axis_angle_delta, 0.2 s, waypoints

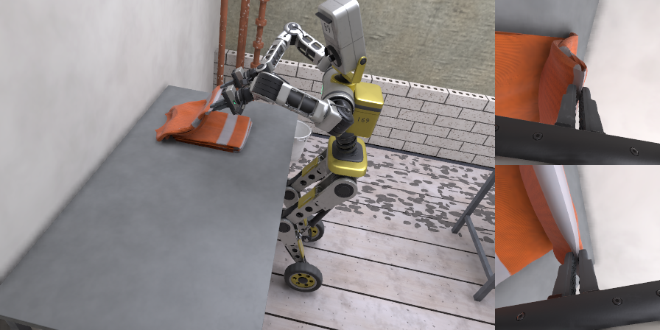R 550 -119 994, 85 2 -53, 53 1 85, 6. L 546 68 993, 85 2 -53, 53 1 85, 6. Base. Camera 220 1356 1778, 9 -77 -63, -98 -20 10

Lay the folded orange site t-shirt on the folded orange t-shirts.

right position: -1.5 0.0 -1.5; rotation: 0.04 1.00 0.00 0.7; gripper: 0.6
left position: -1.4 -0.1 -1.5; rotation: -0.28 0.96 0.00 1.1; gripper: 0.6
base: 0.0 0.0 0.0
